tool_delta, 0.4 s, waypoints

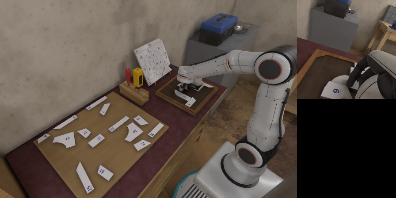R 257 718 904, -12 95 29, 77 -10 63, 18, tips 25 39 155, 24 93 157, 9 64 90, -15 61 80, -31 59 73. Base. Camera 744, 1 67 74, 100 -1 0

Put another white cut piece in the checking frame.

R500501500499501500503t500497500i500502500m500500501r500500500l501500501 B500500500
